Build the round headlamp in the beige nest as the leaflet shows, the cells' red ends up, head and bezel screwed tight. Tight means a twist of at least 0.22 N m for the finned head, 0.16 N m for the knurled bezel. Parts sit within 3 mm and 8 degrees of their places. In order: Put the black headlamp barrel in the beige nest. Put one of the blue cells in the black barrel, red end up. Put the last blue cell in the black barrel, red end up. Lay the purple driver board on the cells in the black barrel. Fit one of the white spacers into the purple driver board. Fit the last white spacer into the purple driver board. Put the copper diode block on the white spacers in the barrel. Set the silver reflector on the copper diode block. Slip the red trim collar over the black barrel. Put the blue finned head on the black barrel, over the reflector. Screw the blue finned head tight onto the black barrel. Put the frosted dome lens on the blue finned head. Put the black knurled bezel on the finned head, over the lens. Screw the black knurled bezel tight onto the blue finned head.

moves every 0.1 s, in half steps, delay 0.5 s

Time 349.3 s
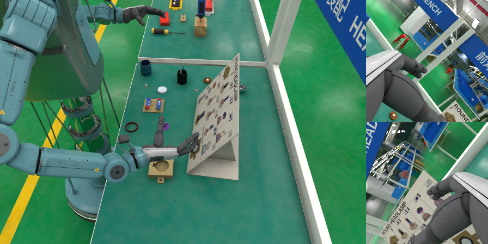C548 R501661386539489591590524464096t515488623i521606624m504606625e400625341 L473644520575500434434497425096t515512623i521394624m504394625e349647542

hold
L502502502
L505508507502498502500
L513516517507494505500
L522526526510492510500e518510501
L530536536514490515500e526514500
L535548543517490519500e532516501
L541556548521492522500e540518503
L542562550522494526500e546518502
L542566550523498532500e552518503
L541566544523504534500e556518504
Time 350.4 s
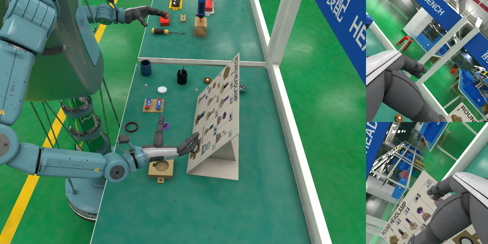C548 R501661386540489591590524464096t515488623i521606624m504606625e400625341 L475647523577506437437498423096t515512623i521394624m504394625e351648542

L539564533521512534500e562516505
L537558523517522531500e564514505
L533550508513530531500e568510506
L528542491507540528500e572508506
L523532473502550523500e574504507
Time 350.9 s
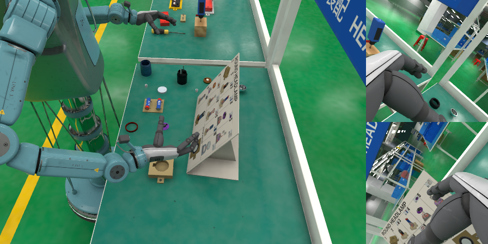C548 R501661386540490591590524464096t515488623i521606624m504606625e400625341 L486663536576533445442499419096t515512623i521394624m504394625e362653543

L519516463499556516500e574500509
L513496458495558507500e572494508
L507478457492558497500e565492509
L504466462490556488500e557490508
L503460468491548484500e552490507
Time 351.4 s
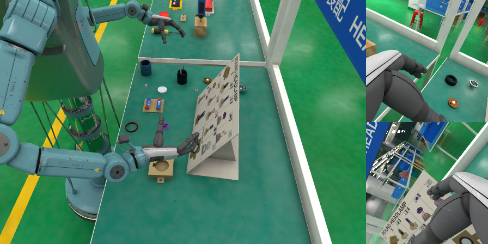C548 R501661386540490591590524464096t515488623i521606624m504606625e400625341 L494679539550559436426490433096t515512623i521394624m504394625e380656545

L502460476491540482500e542490505
L499466482493532485500e532490505
L498474487494522487500e522492504
L499484494495512491500
hold
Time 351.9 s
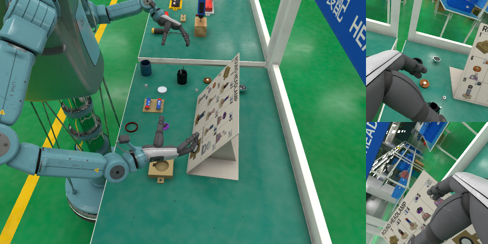C548 R501661386540489591590524464096t515488623i521606624m504606625e400625341 L495677528510557418403486479096t515512623i521394624m504394625e397655547

L500498500
hold
hold
hold
B498504495
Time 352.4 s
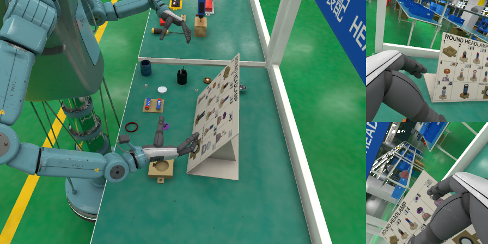C548 R501661386540489591590524464096t515488623i521606624m504606625e400625341 L495669524495551414400498505096t515512623i521394624m504394625e405652548

B494514482
B489529464
B485541449
B482548442
B482547442
B485541449
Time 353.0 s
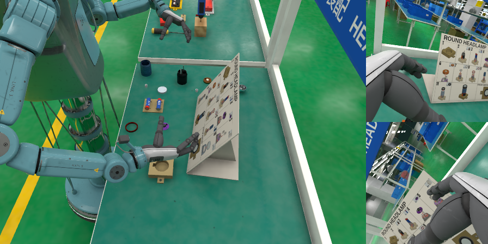C548 R501661385540489591590524463096t515488623i521606624m504606625e399625342 L495669523495551414400498505096t515512623i521394624m504394625e405652548

B489529463
B494514482
hold
hold
hold
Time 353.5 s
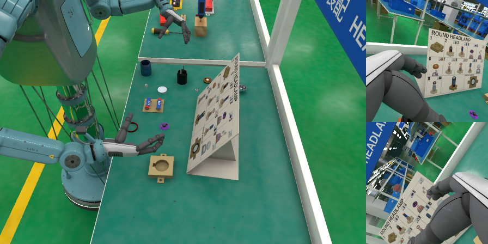C548 R472660387556490582582524447096t515488623i521606624m504606625e365625362 L493669524479551417403499524096t515512623i521394624m504394625e409652564

hold
hold
hold
hold
hold
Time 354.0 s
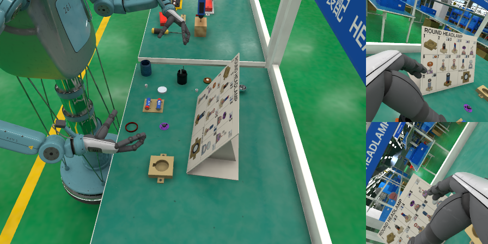C548 R463661388562489578578524442096t515488623i521606624m504606625e353625371 L492669523473551418405499530096t515512623i521394624m504394625e411652569

hold
hold
hold
R500498500e498502498 L500498500e500508502
Re496506496 Le502514504
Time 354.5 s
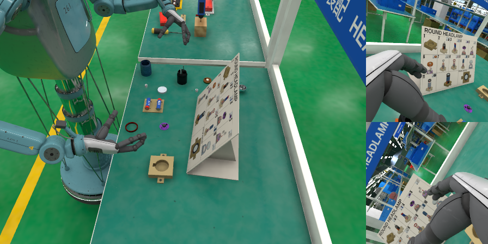C548 R463661388562489578578524442096t515488623i521606624m504606625e354625371 L492669523473551418405499530096t515512623i521394624m504394625e411652569

Re493508495 Le502520504
Re493510495 Le503522506
Re491512495 Le505526506
Re491512495 Le505530506
Re491514493 L500498500e507534507
R500498500e491516493 Le509536507
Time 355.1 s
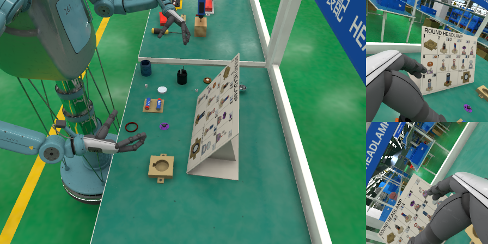C548 R463660388562490578578524442096t515488623i521606624m504606625e353625371 L492669523473551418405499530096t515512623i521394624m504394625e411654570

Re491516495 Le511538507
Re491516495 Le511538509
Re491516495 L500498500e513538509
Re492516497 Le515538509
Re492518497 Le515538509
